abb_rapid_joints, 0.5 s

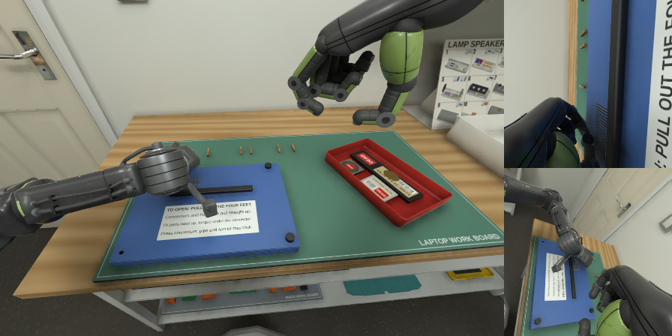R joints 135 55 -79 116 126 -82 19, 299 -132 1080, 0 0 -100, 57 82 0, 18, tips 17 24 106, 17 70 108, 7 44 74, -10 40 66, -21 39 59. L joints 79 35 -79 122 31 -100 29, 500 143 824, 35 57 -74, -85 53 1, 5, tips 17 -32 106, 18 -59 108, 6 -45 63, -10 -42 56, -22 -42 51. Torso joints 227. Base. Head -7 43. Camera 103 -11 1202, 72 -9 -68, -12 -99 0
T_ROB_R: MoveAbsJ [135.4,55.3,-79.1,116.1,126.5,-82.1,18.8], vmax, fine, tool0;
T_ROB_R: g_MoveTo 17.6;
T_ROB_R: Set_thumb [16.9,24.1,106.2];
T_ROB_R: Set_index [17.4,70.0,107.7];
T_ROB_R: Set_middle [6.5,43.5,73.8];
T_ROB_R: Set_ring [-10.2,40.3,65.7];
T_ROB_R: Set_little [-21.2,39.2,59.3];
T_ROB_L: MoveAbsJ [78.7,34.8,-78.7,122.0,30.5,-99.8,29.4], vmax, fine, tool0;
T_ROB_L: g_MoveTo 4.9;
T_ROB_L: Set_thumb [17.5,-32.4,106.4];
T_ROB_L: Set_index [18.1,-59.5,108.0];
T_ROB_L: Set_middle [6.3,-45.3,62.8];
T_ROB_L: Set_ring [-10.3,-42.0,56.1];
T_ROB_L: Set_little [-22.1,-42.1,50.9];
Set_torso [227.5];
Set_base [0.0,0.0,0.0];
Set_head [-7.0,43.1];

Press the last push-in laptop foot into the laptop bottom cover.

T_ROB_R: g_MoveTo 17.9;
T_ROB_R: Set_thumb [16.9,24.3,106.2];
T_ROB_R: Set_index [17.4,69.9,107.8];
T_ROB_R: Set_middle [6.5,43.5,73.9];
T_ROB_R: Set_ring [-10.3,40.3,65.3];
T_ROB_R: Set_little [-20.8,39.3,59.1];
T_ROB_L: MoveAbsJ [79.9,34.6,-77.3,122.1,32.3,-100.9,28.6], vmax, fine, tool0;
T_ROB_L: g_MoveTo 0.0;
T_ROB_L: Set_thumb [17.2,-36.4,104.3];
T_ROB_L: Set_index [19.3,-53.3,104.8];
T_ROB_L: Set_middle [6.3,-44.6,62.5];
T_ROB_L: Set_ring [-10.1,-41.9,56.4];
T_ROB_L: Set_little [-21.7,-41.8,51.0];
Set_base [0.0,0.2,0.0];
